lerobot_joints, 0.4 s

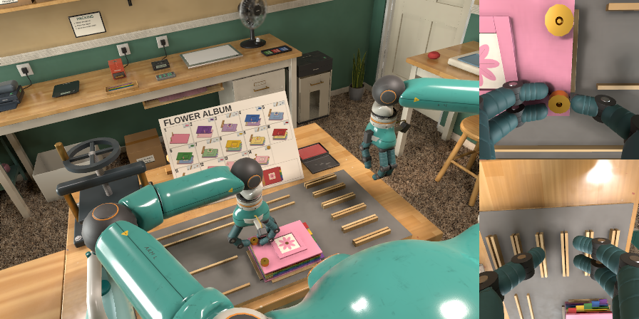R joints 92 83 -68 111 -78 91 51, 430 -292 1029, 1 1 -100, -100 1 -1, 30, tips 0 -24 145, 12 23 146, -12 23 147. L joints 95 50 -78 112 -89 83 168, 408 81 935, 1 -1 -100, 7 100 0, 21, tips 0 20 129, 12 -18 131, -12 -18 130. Torso joints 471. Base. Camera -157 262 1638, 78 -23 -59, -35 -93 -10
{"right_j1.pos": 91.6, "right_j2.pos": 82.9, "right_j3.pos": -67.7, "right_j4.pos": 111.1, "right_j5.pos": -77.5, "right_j6.pos": 90.7, "right_j7.pos": 50.5, "right_grip.pos": 23, "right_thumb_x.pos": 0.0, "right_thumb_y.pos": -23.8, "right_thumb_z.pos": 144.9, "right_index_x.pos": 11.5, "right_index_y.pos": 22.5, "right_index_z.pos": 146.2, "right_middle_x.pos": -11.5, "right_middle_y.pos": 23.1, "right_middle_z.pos": 146.9, "left_j1.pos": 95.1, "left_j2.pos": 50.1, "left_j3.pos": -77.8, "left_j4.pos": 111.8, "left_j5.pos": -88.9, "left_j6.pos": 83.2, "left_j7.pos": 167.6, "left_grip.pos": 17, "left_thumb_x.pos": 0.0, "left_thumb_y.pos": 19.8, "left_thumb_z.pos": 129.5, "left_index_x.pos": 11.5, "left_index_y.pos": -18.3, "left_index_z.pos": 130.6, "left_middle_x.pos": -11.5, "left_middle_y.pos": -18.2, "left_middle_z.pos": 130.3, "t1.pos": 471.2, "forward.pos": 0.0, "left.pos": 0.0, "turn_left.pos": 0.0}

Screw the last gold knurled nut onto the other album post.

{"right_j1.pos": 91.5, "right_j2.pos": 82.9, "right_j3.pos": -67.7, "right_j4.pos": 111.1, "right_j5.pos": -77.5, "right_j6.pos": 90.7, "right_j7.pos": 50.5, "right_grip.pos": 24, "right_thumb_x.pos": 0.0, "right_thumb_y.pos": -23.9, "right_thumb_z.pos": 144.9, "right_index_x.pos": 11.5, "right_index_y.pos": 22.9, "right_index_z.pos": 146.3, "right_middle_x.pos": -11.5, "right_middle_y.pos": 23.2, "right_middle_z.pos": 147.0, "left_j1.pos": 95.1, "left_j2.pos": 50.0, "left_j3.pos": -77.8, "left_j4.pos": 111.7, "left_j5.pos": -88.9, "left_j6.pos": 83.3, "left_j7.pos": 168.5, "left_grip.pos": 10, "left_thumb_x.pos": 0.0, "left_thumb_y.pos": 14.8, "left_thumb_z.pos": 129.5, "left_index_x.pos": 11.5, "left_index_y.pos": -13.8, "left_index_z.pos": 130.6, "left_middle_x.pos": -11.5, "left_middle_y.pos": -13.7, "left_middle_z.pos": 130.3, "t1.pos": 471.2, "forward.pos": 0.0, "left.pos": -0.1, "turn_left.pos": 0.0}
